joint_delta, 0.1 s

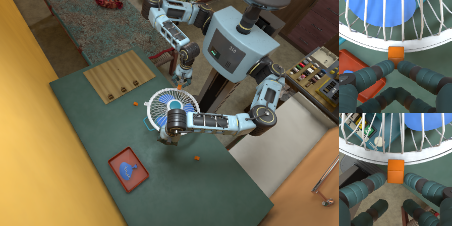R joints 102 31 -94 125 99 -86 142, 328 -51 234, 0 0 -100, 65 -76 0, 20, tips 19 -19 130, 19 18 130, -19 17 130, -19 -17 130. L joints 97 29 -95 68 97 -88 -10, 585 167 238, 3 -3 -100, -65 76 -4, 2, tips 18 10 129, 19 -9 129, -19 -5 128, -19 5 128. Torso joints 715. Base. Camera 776 299 971, -34 -28 -89, -79 60 11

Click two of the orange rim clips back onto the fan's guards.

R506501509498512492497495t500502500i500497501m500498501r500502501 L499499499498498501500498t500474483i500539468m500534471r500466471 B500500500
